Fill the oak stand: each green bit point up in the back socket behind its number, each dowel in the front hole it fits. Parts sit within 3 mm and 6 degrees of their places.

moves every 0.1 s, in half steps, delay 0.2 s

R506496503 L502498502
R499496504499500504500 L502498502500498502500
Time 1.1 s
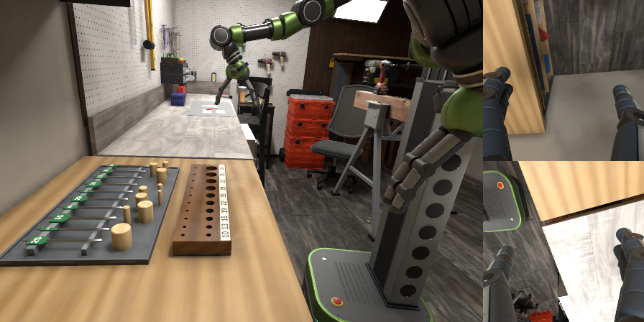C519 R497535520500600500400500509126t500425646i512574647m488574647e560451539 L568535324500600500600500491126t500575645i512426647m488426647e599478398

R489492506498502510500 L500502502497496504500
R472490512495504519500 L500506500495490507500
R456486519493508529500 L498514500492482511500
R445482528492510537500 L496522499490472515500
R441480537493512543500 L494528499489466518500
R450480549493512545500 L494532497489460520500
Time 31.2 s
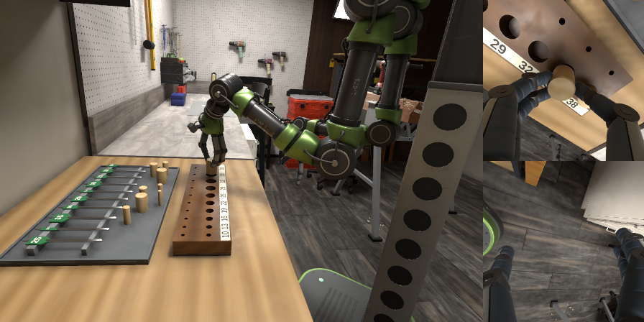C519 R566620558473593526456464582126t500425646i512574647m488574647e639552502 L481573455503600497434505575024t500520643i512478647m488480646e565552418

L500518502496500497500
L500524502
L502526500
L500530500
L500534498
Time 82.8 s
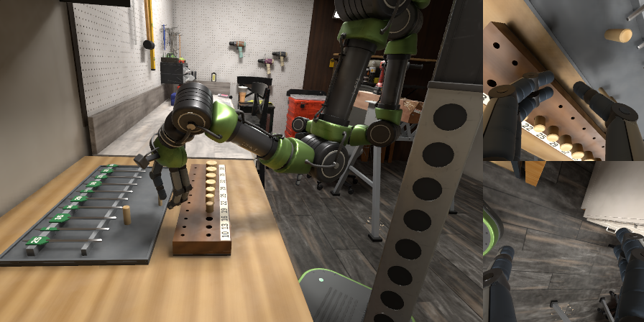C519 R566620558473593526456464582126t500425646i512574647m488574647e639552502 L459574393496600504420494560025t500521645i512480647m488480647e550550410

L430508497
L462508498496496499500
hold
hold
hold
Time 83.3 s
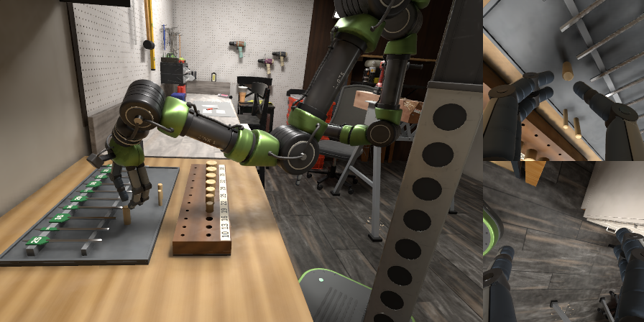C519 R566620558473593526456464582126t500425646i512574647m488574647e639552502 L439576392500600501417500555025t500521646i512480647m488480647e533545406

hold
hold
L502512502
L502524502
L501530504
L502524502
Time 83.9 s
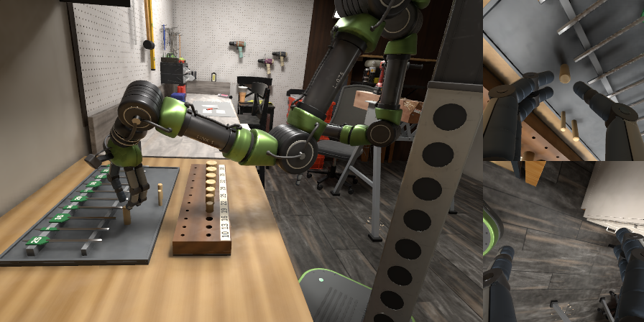C519 R566620558473593526456464582126t500425646i512574647m488574647e639552502 L438576392500600500416500555025t500521646i512480647m488480647e532545406

L502514500
hold
hold
hold
hold
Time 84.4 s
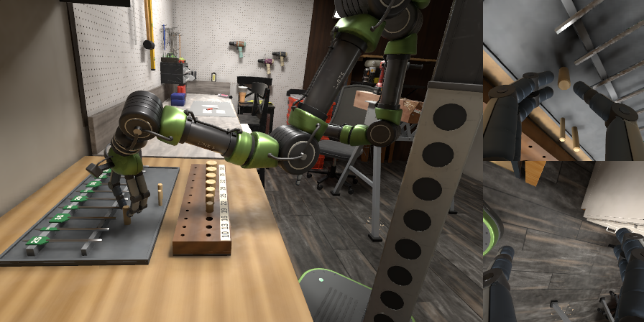C519 R566620558473593526456464582126t500425646i512574647m488574647e639552502 L438581392500600500417500555025t500521646i512480647m488480647e533545407

hold
hold
L504498503
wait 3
Lt500496500i500504500m500505500
Lt500495500i500505500m500506500
Lt500495500i500505500m500506500
Lt500495500i500505500m500506500
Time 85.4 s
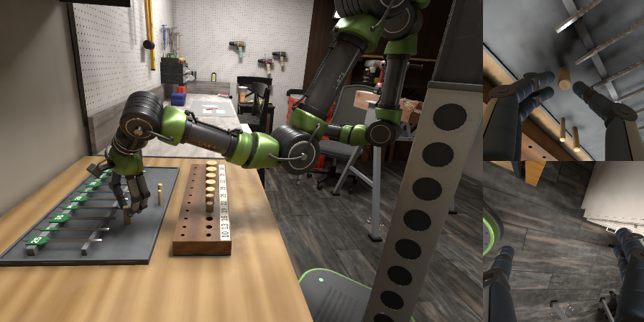C519 R566620558473593526456464582126t500425646i512574647m488574647e639552502 L438581393500600500416500555021t500520646i512481647m488482647e534545407

Lt500495500i500505500m500506500
Lt500495500i500505500m500506500
Lt500500499i500501500m500506500
Lt500501499m500506499
Lt500496498i500504498m500502498
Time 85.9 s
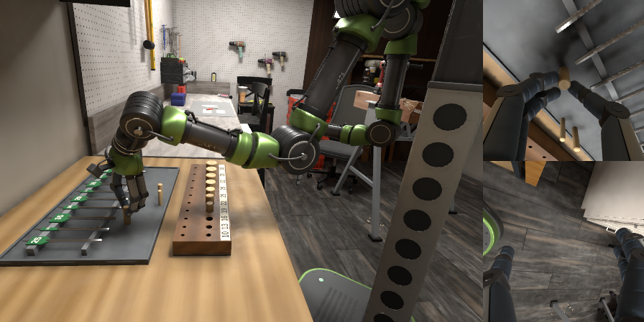C519 R566620558473593526456464582126t500425646i512574647m488574647e639552502 L438581393500600500416500555008t500514646i512486647m488490647e534545407

Lt500493498i500505498m500502498
L502494500m500500499
L502482500t500495499i500506498
L506466501t500497499
L527450498
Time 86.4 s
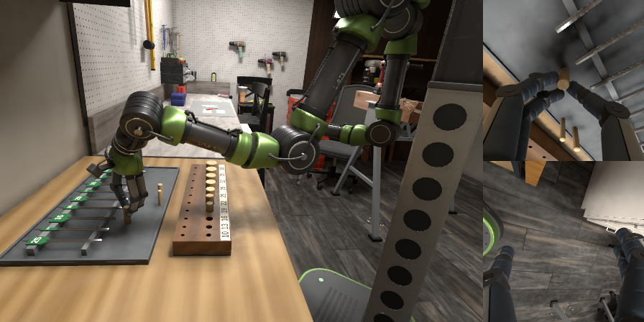C519 R566620558473593526456464582126t500425646i512574647m488574647e639552502 L438581393500600500417500555005t500512645i512486647m488495645e534545407

L553442498500498500500
L588448496498496498500
L612462496496494497500
L627476494497492495500
L632486495497490495500
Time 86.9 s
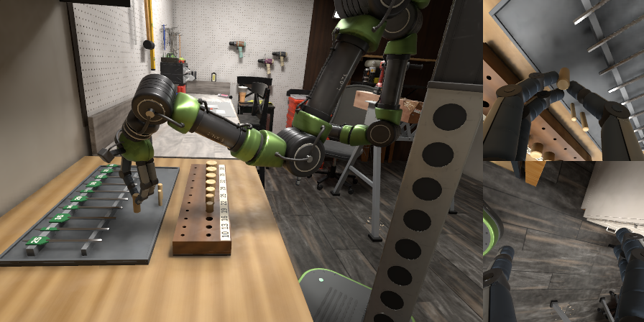C519 R566620558473593526456464582126t500425646i512574647m488574647e639552502 L447572392500600499416500554005t500512645i512486647m488494645e537546407

L632490495497490495500
L632494495497490495500
L622498495497490495500
L610502495497490495500
L582510497496492497500
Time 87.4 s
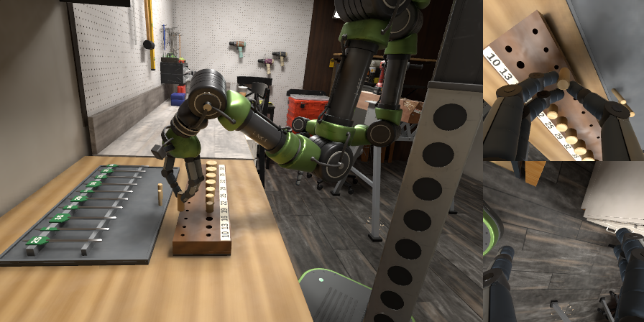C519 R566620558473593526456464582126t500425646i512574647m488574647e639552502 L473570391502600497413503548005t500512645i512486647m488494645e556552412

L555518499498494498500
L529516498
hold
hold
hold
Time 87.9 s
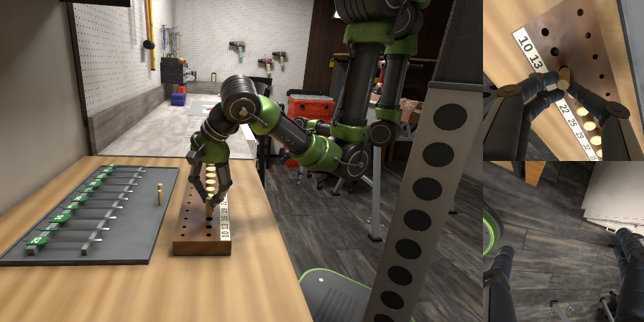C519 R566620558473593526456464582126t500425646i512574647m488574647e639552502 L486572390504600496410505544005t500512645i512486647m488494645e570552418

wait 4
L500500498
hold
hold
L502500500
hold
hold
L504502501498500500500
L504504503498500498500
L504506503
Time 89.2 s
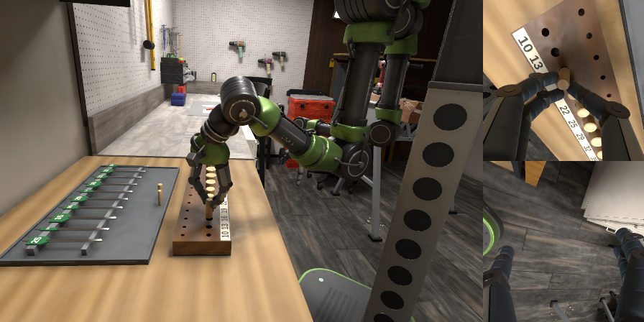C519 R566620558473593526456464582126t500425646i512574647m488574647e639552502 L486572390504600496410506544005t500512645i512486647m488494645e570552418

L502508502
L502508500
L502508498
Lt500497499i500508497
L502502498
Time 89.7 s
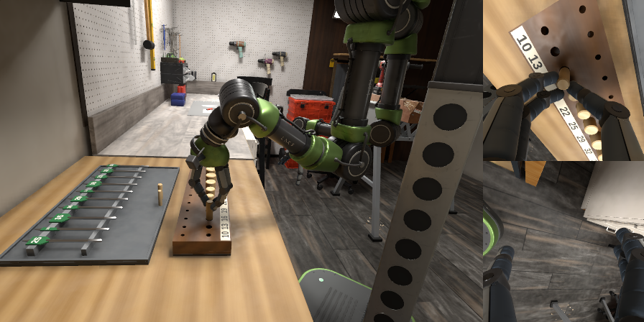C519 R566620558473593526456464582126t500425646i512574647m488574647e639552502 L487574390505600495410507544005t500512645i512486647m488494645e571552418

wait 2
Lt500498500i500503499
Lt500499500i500500501
Lt500501500i500498500m500498500
Lt500503500i500497500m500497500
Lt500504499i500496499m500495500
Lt500507500i500494500m500489501
Li500497500m500489501
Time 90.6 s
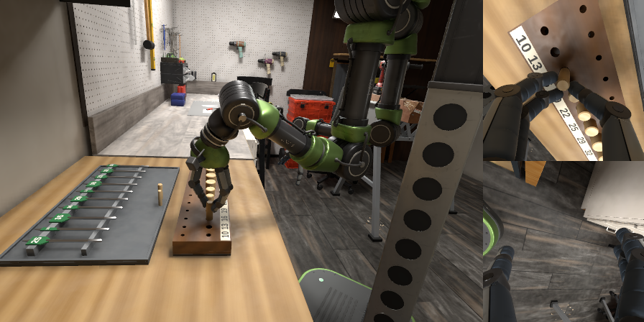C519 R566620558473593526456464582126t500425646i512574647m488574647e639552502 L487575390505600495410507544010t500515645i512484647m488493645e571552418

hold
hold
hold
L502492500500500502500m500499500
L502482498503502507500
L507472495508502513500
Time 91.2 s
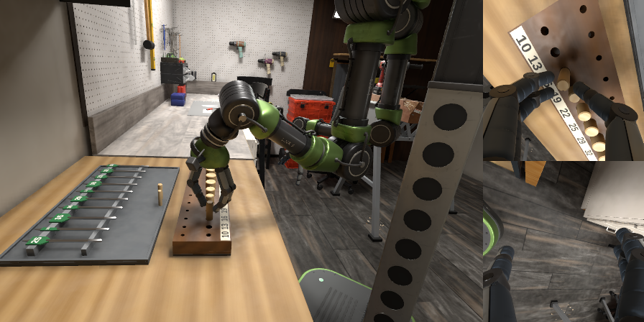C519 R566620558473593526456464582126t500425646i512574647m488574647e639552502 L487575390505600495410507544023t500521645i512480647m488481646e571552418

L514466490513502520500
L523472483516500525500
L530484476516498527500
L528498476515498523500
L519506483
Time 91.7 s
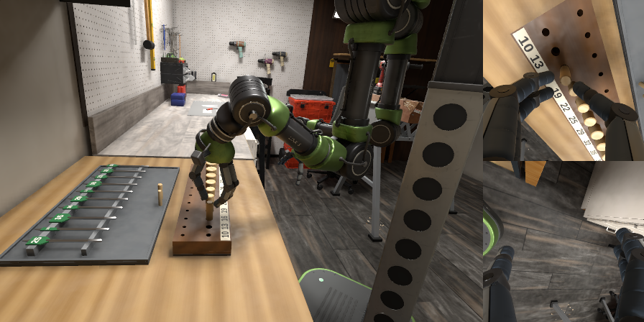C519 R566620558473593526456464582126t500425646i512574647m488574647e639552502 L488570389496600501411496545024t500521645i512480647m488481646e573552420

L511512492
L507520495
L507526497
L507532497
L507538497
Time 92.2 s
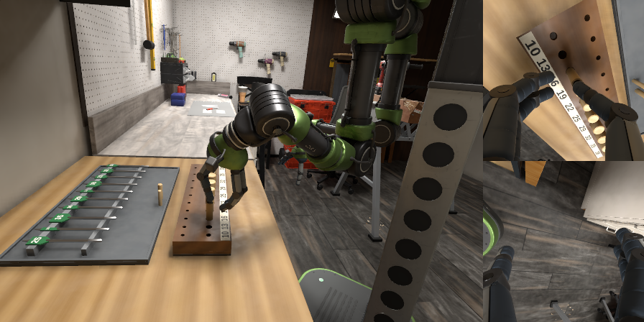C519 R566620558473593526456464582126t500425646i512574647m488574647e639552502 L491571386486599507411484544024t500521645i512480647m488481646e577552424

L507544497
L504550499
L504554499t500496501
L504550499t500494501
Lt500493501
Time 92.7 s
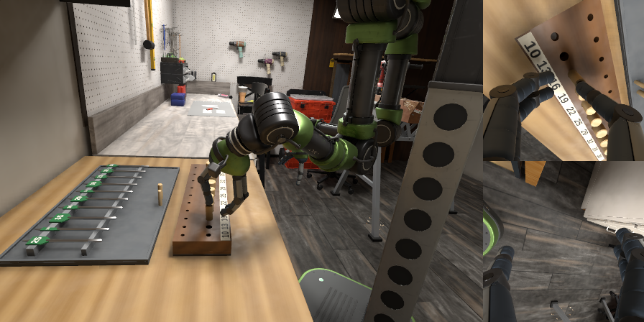C519 R567620558472593526456464582126t500425646i512574647m488574647e639552502 L492574386483598507412481544028t500526645i512480647m488481646e579551426

L504538499t500492501
Lt500492500
Lt500491500
hold
L502522498t500491499
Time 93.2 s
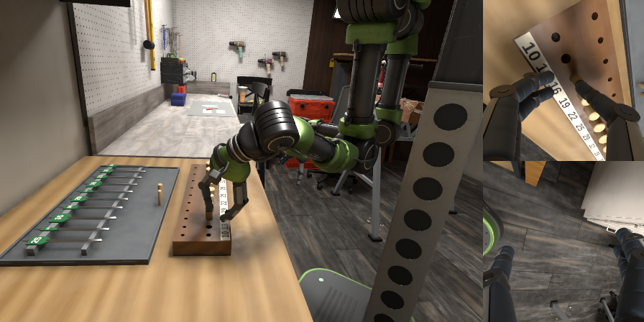C519 R567620558472593526456464582126t500425646i512574647m488574647e639552502 L492577386482598508412480544027t500524646i512480647m488481646e580551427

L498508498t500490499
L496502499
hold
L500502498t500492498
hold
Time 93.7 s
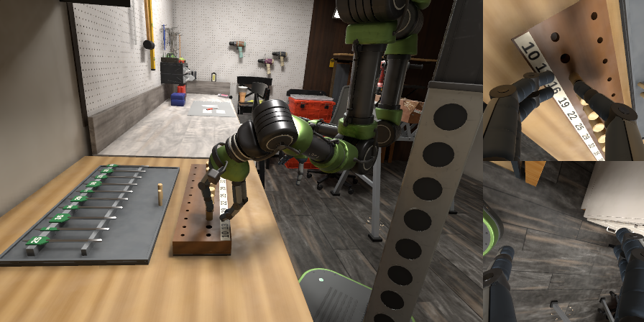C519 R567620558473593526456464582126t500425646i512574647m488574647e639552502 L491576386483598508412482544024t500521646i512480647m488481646e579551426

Lt500496499
Lt500499499
L502502500t500498499i500502499m500501500
L497490504t500499500i500502500
L488476512498500498500
L464466533499502496500t500502500
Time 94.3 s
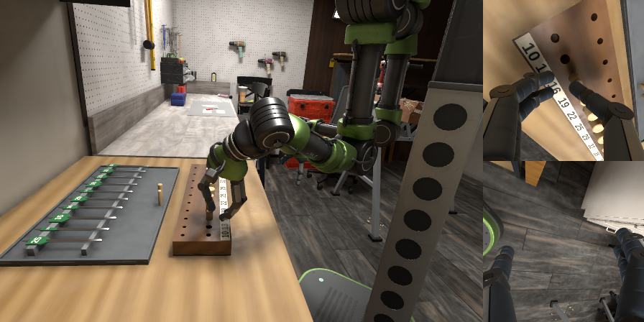C519 R566620558473593526456464582126t500425646i512574647m488574647e639552502 L491576386486599507411484543018t500516645i512480647m488481646e579552425

L441468555497504493500t500504501
L417478578497506491500
L405490590497506491500
L398498595497504491500t500502500
L397500597497502491500t500501500
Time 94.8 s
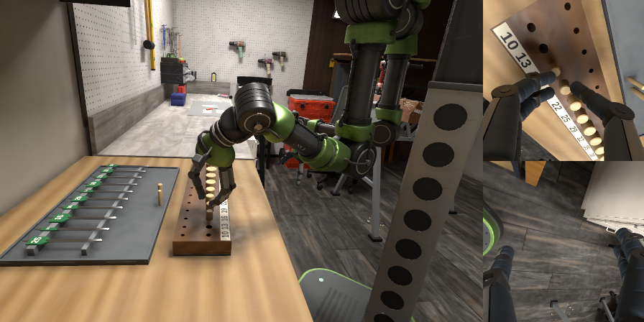C519 R566620558473593526456464582126t500425646i512574647m488574647e639552502 L483571393489599506412488545019t500518645i512482647m488482646e574552420

L397500599495500491500
L397502597495498491500
L404506592495496493500
L414514583497496495500
L437520563496496497500
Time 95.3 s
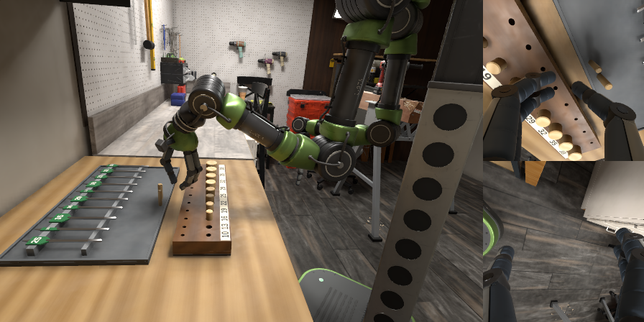C519 R566620558473593526456464582126t500425646i512574647m488574647e639552502 L462572413497600503412496547021t500519646i512482647m488482646e558552415

L459526542498496498500
L480520521
hold
hold
hold
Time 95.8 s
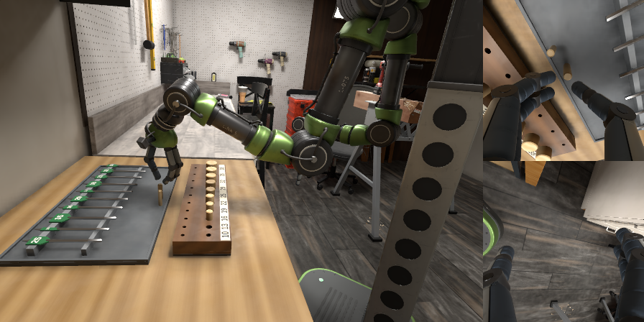C519 R566620558473593526456464582126t500425646i512574647m488574647e639552502 L450576425500600500410500544021t500519646i512482647m488482646e546550417

L500502498
L499506496500498500500
L499516496
L498522498
L500526498
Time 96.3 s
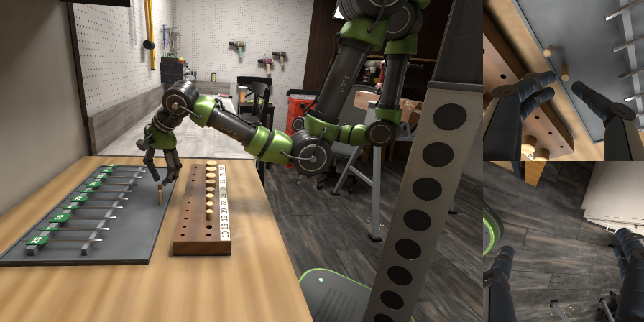C519 R566620558473593526456464582126t500425646i512574647m488574647e639552502 L449577425500600500410500544021t500519646i512482647m488482646e546550417

L502522500
L502514500
hold
hold
hold
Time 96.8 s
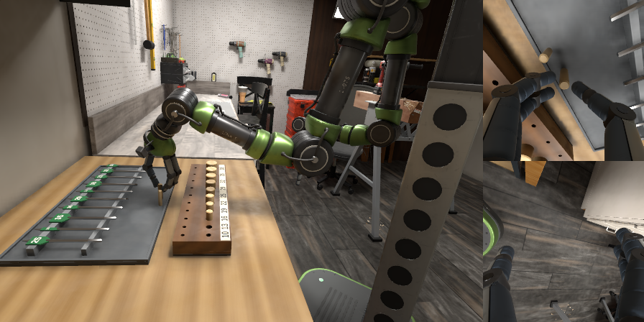C519 R566620558473593526456464582126t500425646i512574647m488574647e639552502 L449581425500600500410500543021t500519646i512482647m488482646e547550417

hold
Lt500495500i500506500m500504501
hold
Lt500495500i500506500m500505500
Lt500495500i500506500m500506500
Lt500495500i500506500m500506500
Lt500499500i500501500m500506500
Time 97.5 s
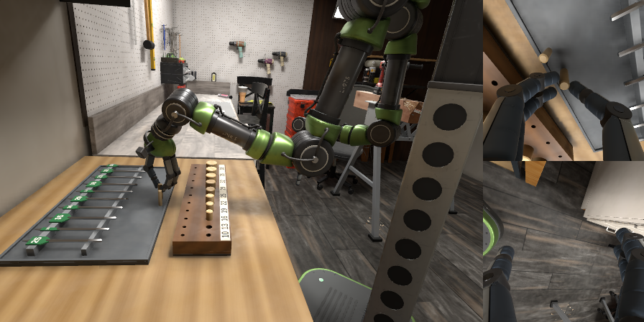C519 R566620558473593526456464582126t500425646i512574647m488574647e639552502 L449581425500600500410500543012t500515646i512487647m488485647e547550417

Li500501499m500506500
L502500498t500498499i500504498m500503499
Lt500494498i500507498
Lt500493498i500507498m500502499
L502488500m500501499
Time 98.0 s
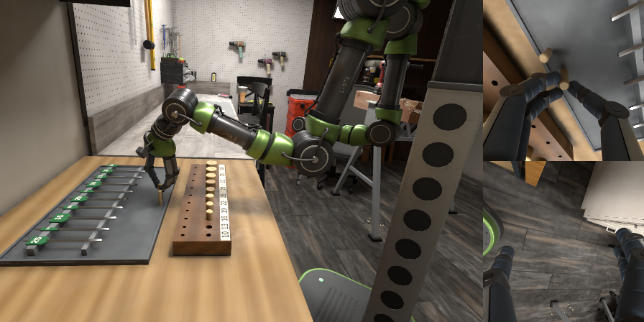C519 R566620558473593526456464582126t500425646i512574647m488574647e639552502 L449581425500600500410500543006t500513646i512488647m488493647e547550417

L502472500t500495498
L507446493498504500500
L519420483498508500500
L539412462498510500500
L559420436498508500500
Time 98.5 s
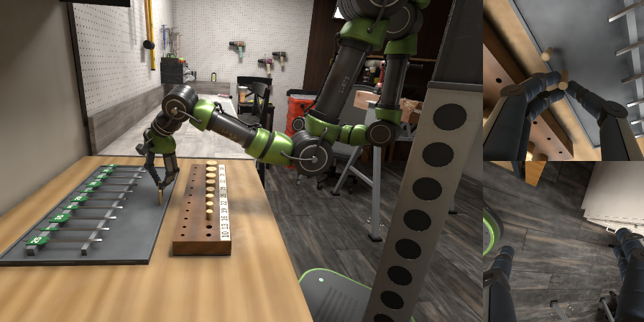C519 R566620558473593526456464582126t500425646i512574647m488574647e639552502 L449578425500600500410500544003t500511645i512488648m488495645e546550417

L579442413496506497500
L591464401496502497500
L598482396497498495500
L598490394496496497500
L598494394497494495500
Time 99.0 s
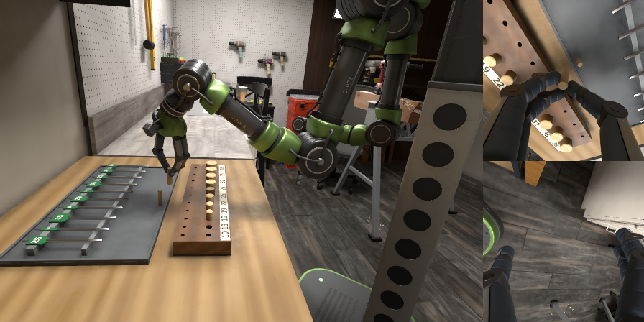C519 R566620558473593526456464582126t500425646i512574647m488574647e639552502 L460564412500600498412501548003t500511645i512488648m488495645e550551415

L598498394497492495500
L593512399497492495500
L583532410497492495500
L563546433496496497500
L539552458496500497500
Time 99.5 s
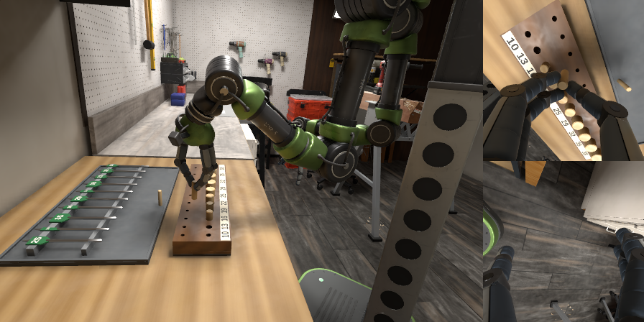C519 R566620558473593526456464582126t500425646i512574647m488574647e639552502 L479563391503600497410504544003t500511645i512488648m488495645e561552414

L519544481
hold
hold
L502502498
hold
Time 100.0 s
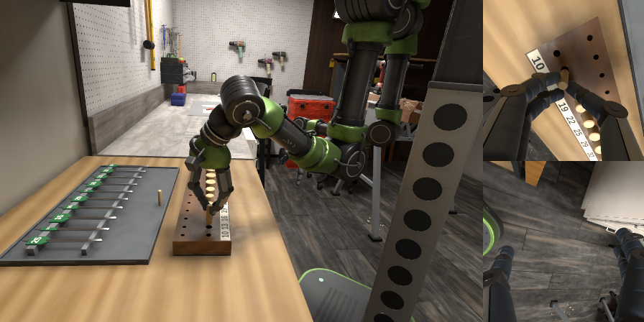C519 R566620558473593526456464582126t500425646i512574647m488574647e639552502 L487572382504600495410506543003t500511645i512488648m488495645e568552417

hold
L500502500498500498500
L500504502496500497500
L500506502
L500508500
L502508498
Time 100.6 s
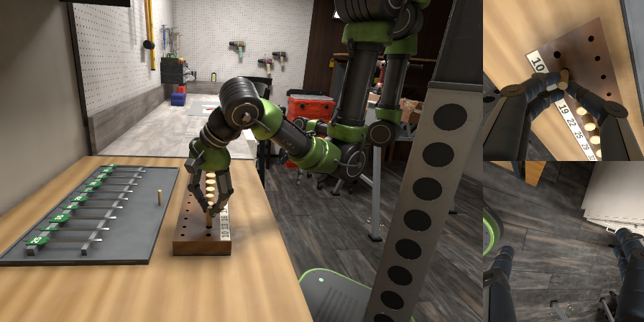C519 R566620558473593526456464582126t500425646i512574647m488574647e639552502 L487573382505600494410507543003t500511645i512488648m488495645e568552417

L502508498t500497499i500508497
hold
hold
L502502500
hold
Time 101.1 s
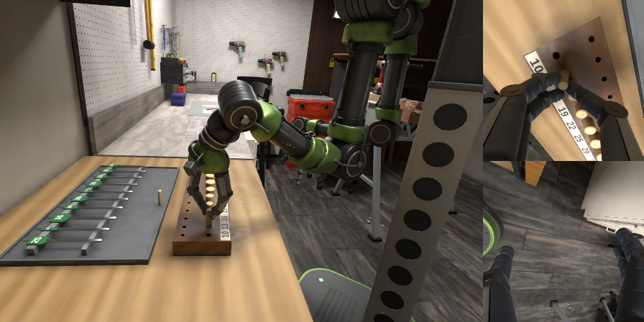C519 R566620558473593526456464582126t500425646i512574647m488574647e639552502 L487574382505600493410508543003t500511645i512488648m488495645e568552417

hold
Lt500498500i500504499
Lt500499500i500500501
Lt500501500i500498500m500498500
Lt500503499i500497499m500497500
Lt500504499i500497499m500495500
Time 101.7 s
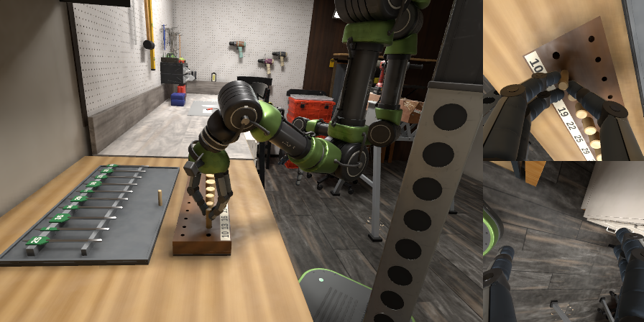C519 R566620558473593526456464582126t500425646i512574647m488574647e639552502 L487574382505600493410508543004t500512646i512488648m488495645e568552417

Lt500508500i500493499m500491501
Lt500505500i500495499m500491501
Li500497499m500493501
Lt500501500
Li500501500m500498500
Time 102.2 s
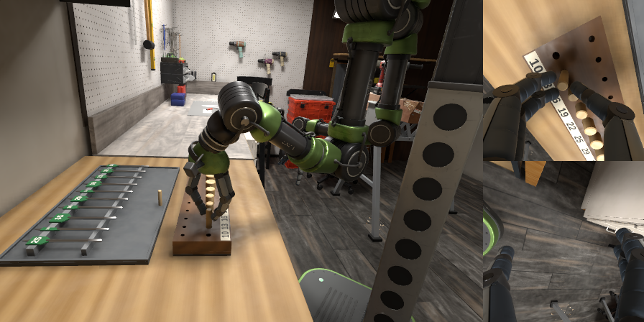C519 R566620558473593526456464582126t500425646i512574647m488574647e639552502 L487575382505600493410508543018t500519645i512482647m488486646e568552417

L502492498502502502500
L502482498503502507500m500499500
L507470495508504513500
L513464492515502521500
L521470485518502525500
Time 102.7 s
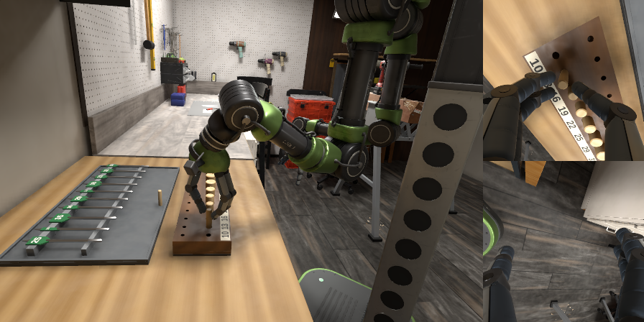C519 R566620558473593526456464582126t500425646i512574647m488574647e639552502 L487573382504600494410506544020t500519645i512482647m488482646e568552417

L528482478520498527500
L528496476517498523500
L521506483
L511514492
L509520497
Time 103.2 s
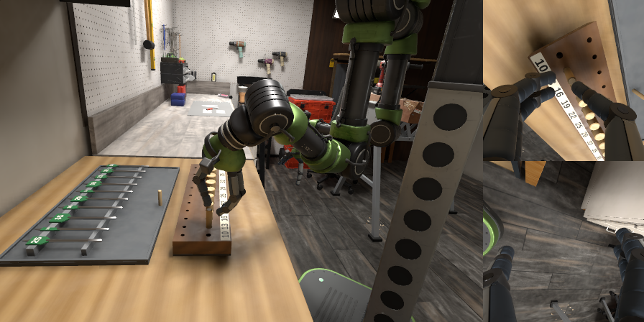C519 R566620558473593526456464582126t500425646i512574647m488574647e639552502 L491569378487599506411486544020t500519645i512482647m488482646e571552420

L508526499
L508530499
L506534499
L504540499
L504544499
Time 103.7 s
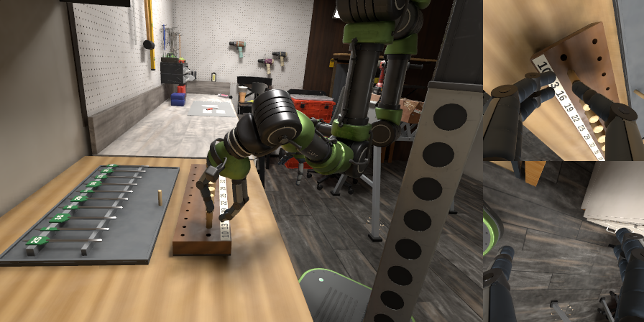C519 R567620558473593526456464582126t500425646i512574647m488574647e639552502 L492572378485599507411483543021t500520645i512482647m488482646e573552422

L504546501t500499501
L504540501
hold
hold
Lt500498501
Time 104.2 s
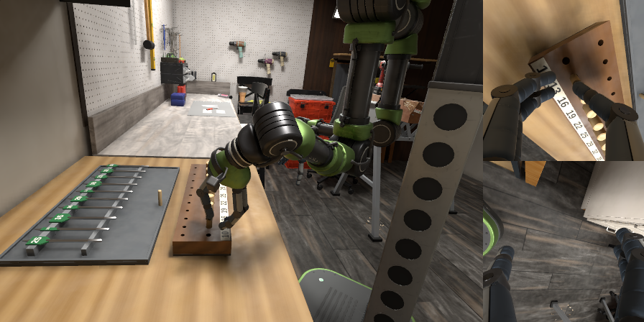C519 R567620558473593526456464582126t500425646i512574647m488574647e639552502 L492577378483598507412482543021t500520645i512482647m488482646e575552423

L504528501
Lt500497502
L502520500
L498506500t500496502
L496502501t500496501
L496502501t500496500
